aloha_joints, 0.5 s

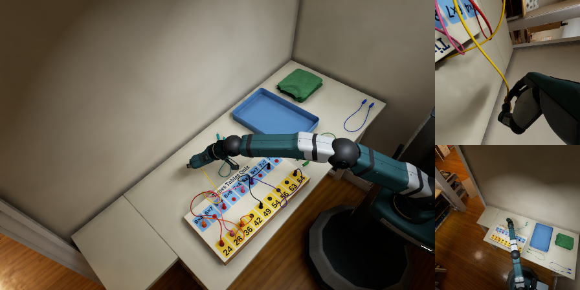R joints 63 57 46 24 -53, 419 -743 131, -24 -59 -77, 92 -40 2, 1, tips 18 35 105, 18 58 108, 6 45 63. Torso joints 486. Base. Camera 816 -186 1098, -42 -44 -79, -65 76 -8
[1.099, 0.994, 0.804, 0.423, -0.927, 0.02, 0.018, 0.035, 0.105, 0.018, 0.058, 0.108, 0.006, 0.045, 0.063, 0.486, 0.000, 0.000, 0.000]

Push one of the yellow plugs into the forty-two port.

[1.075, 0.753, 1.126, 0.051, -1.194, 0.00, 0.018, 0.041, 0.102, 0.020, 0.050, 0.103, 0.006, 0.044, 0.063, 0.486, 0.000, 0.000, 0.000]
